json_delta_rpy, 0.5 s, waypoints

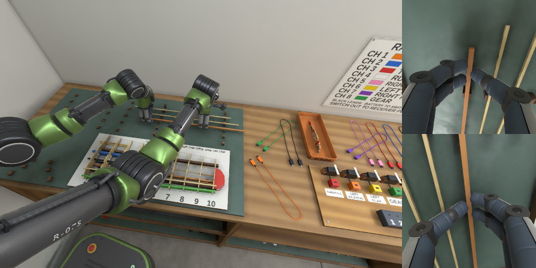R 738 -320 43, -11 -3 -99, -97 -19 11, 2, tips 0 -9 146, 12 10 147, -12 10 147. L 689 -73 43, -4 -1 -100, 98 19 -4, 2, tips 0 10 145, 12 -9 147, -12 -9 146. Base. Camera 224 -458 650, 59 17 -79, 33 -94 4

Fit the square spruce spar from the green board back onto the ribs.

{"right": {"position": {"x": -4.8, "y": 1.3, "z": 39.1}, "grip": 0.00, "thumb": {"thumb_x": 0.0, "thumb_y": 6.1, "thumb_z": -2.9}, "index": {"index_x": 0.0, "index_y": -5.2, "index_z": -2.1}, "middle": {"middle_x": 0.0, "middle_y": -4.1, "middle_z": -1.3}}, "left": {"position": {"x": -4.9, "y": 1.2, "z": 39.1}, "rotation": {"roll": 0.1, "pitch": -0.3, "yaw": 0.0}, "grip": 0.00, "thumb": {"thumb_x": 0.0, "thumb_y": -4.5, "thumb_z": -1.9}, "index": {"index_x": 0.0, "index_y": 4.8, "index_z": -2.0}, "middle": {"middle_x": 0.0, "middle_y": 2.9, "middle_z": -1.2}}, "base": {"forward": 0.0, "left": -0.4, "turn_left": 0.0}}
